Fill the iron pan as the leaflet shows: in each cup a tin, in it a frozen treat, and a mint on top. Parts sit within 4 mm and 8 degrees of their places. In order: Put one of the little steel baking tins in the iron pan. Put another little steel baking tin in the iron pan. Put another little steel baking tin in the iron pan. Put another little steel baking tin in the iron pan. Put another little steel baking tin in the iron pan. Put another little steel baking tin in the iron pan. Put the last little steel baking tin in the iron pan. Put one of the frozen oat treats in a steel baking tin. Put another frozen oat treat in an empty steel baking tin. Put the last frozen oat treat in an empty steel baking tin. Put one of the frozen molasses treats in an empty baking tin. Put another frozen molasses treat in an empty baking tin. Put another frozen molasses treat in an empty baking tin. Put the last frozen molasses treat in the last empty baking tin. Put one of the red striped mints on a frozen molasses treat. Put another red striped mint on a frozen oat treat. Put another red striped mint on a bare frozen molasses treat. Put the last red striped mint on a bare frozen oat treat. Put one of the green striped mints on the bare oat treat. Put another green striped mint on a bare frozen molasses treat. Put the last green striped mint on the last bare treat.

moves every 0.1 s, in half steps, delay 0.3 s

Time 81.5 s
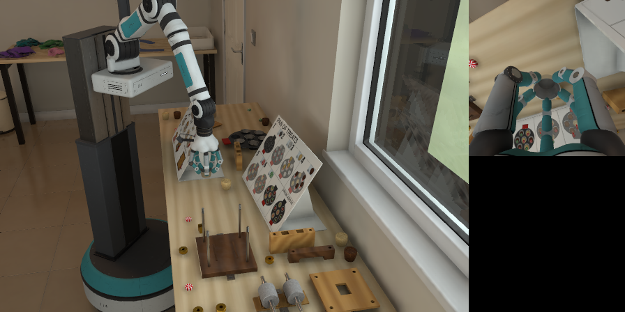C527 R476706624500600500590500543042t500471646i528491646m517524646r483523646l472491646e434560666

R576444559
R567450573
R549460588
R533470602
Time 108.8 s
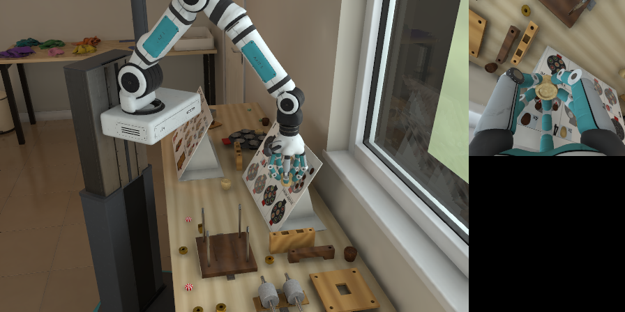C527 R543678557500600500515500599035t500474646i524492646m515520646r485521646l475492646e475543584

B490510500
B484515500
B479521500
B474526500
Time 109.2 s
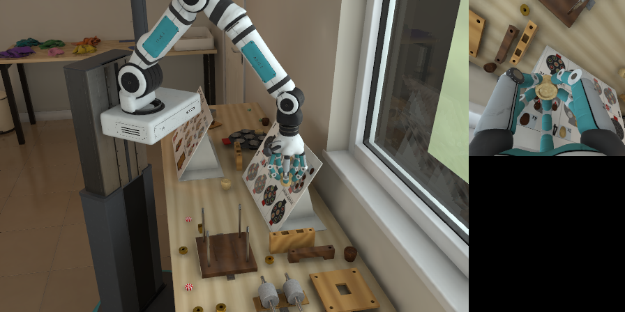C527 R542678558500600500515500599035t500474646i524492646m515520646r485521646l475492646e475543585

B470529499
B466532499
B463536500
B461539500
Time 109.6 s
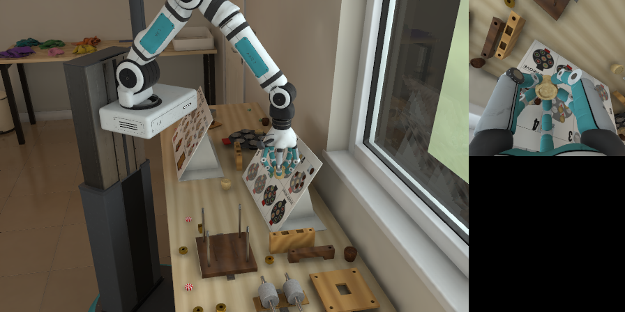C527 R537678571500600500515500599035t500474646i524492646m515520646r485521646l475492646e471542596

B459541500
B457541500
B457542500
B458541499
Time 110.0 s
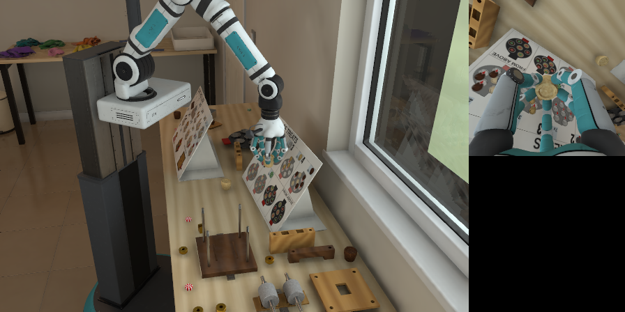C527 R529678592500600500515500599035t500474646i524492646m515520646r485521646l475492646e463543616

B459541499
B460539500
B462536500
Rt500503499i494503497r503494498 B465533500
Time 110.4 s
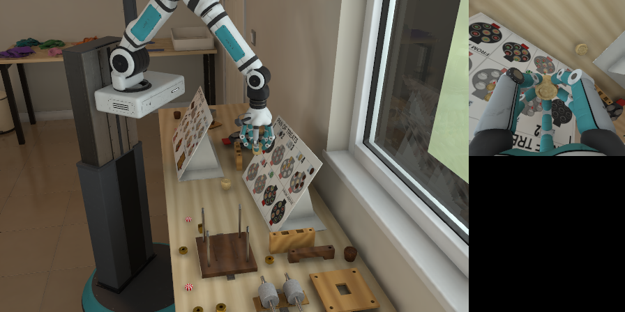C527 R521678616500600500515500599035t500474646i524492646m515520646r485521646l475492646e455543640

B469530500
B474526500
B479521500
B484516500
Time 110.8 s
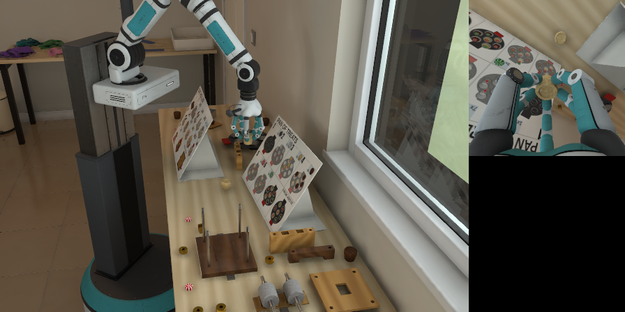C527 R513677636500600500515500599035t500474646i524492646m515520646r485521646l475492646e447543661

B489511500
B494506500
hold
hold
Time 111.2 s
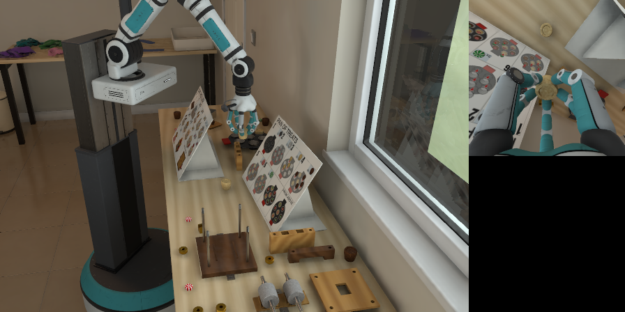C527 R509678647500600500515500599035t500474646i524493646m515521646r485521646l475492646e442543673

hold
hold
hold
hold
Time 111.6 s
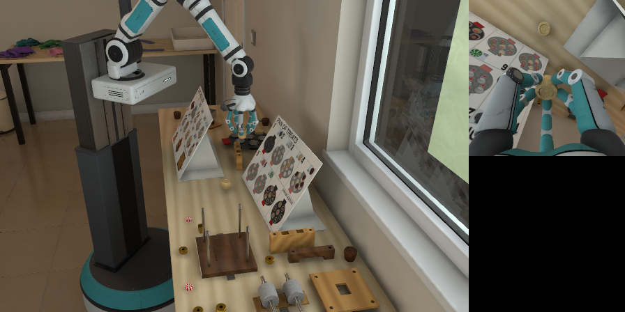C527 R509678648500600500515500599035t500474646i524493646m515521646r485521646l475492646e442543675

Rr505494497
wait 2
R498500513
R501504528
R506510556
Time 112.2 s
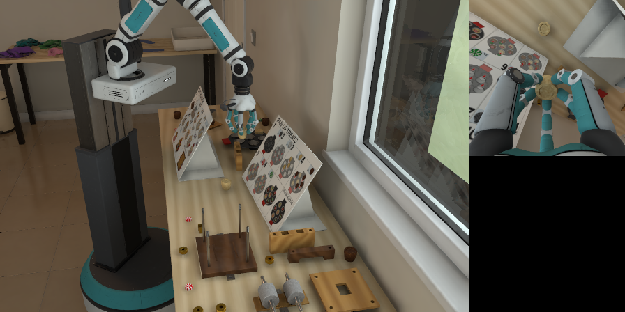C527 R509678649500600500515500599035t500474646i524493646m515521646r485521646l475492646e442543676

R509516578
R508520594
R509522602
R509522604
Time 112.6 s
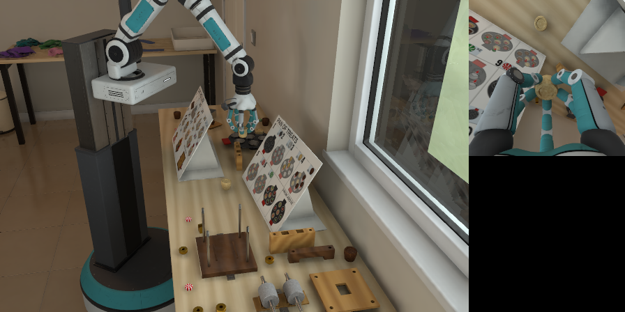C527 R510679655500600500515500599035t500474646i524493646m515521646r485521646l475492646e443543678

R509524604
R509524604
R509524604
R509524602
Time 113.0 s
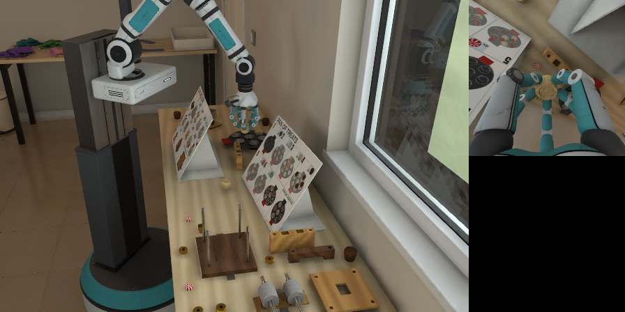C527 R512684676500600500515500599035t500474646i524493646m515521646r485521646l475492646e446544687

R509526602
R509530602i494501498l507504497
R511532600
R510538598
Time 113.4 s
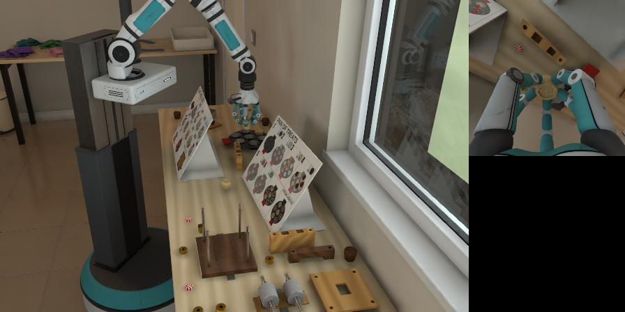C527 R515690699500600499515501599035t500474646i524493646m515521646r485521646l475492646e451547698

R508546594
R506552584
R505552568
R503542546
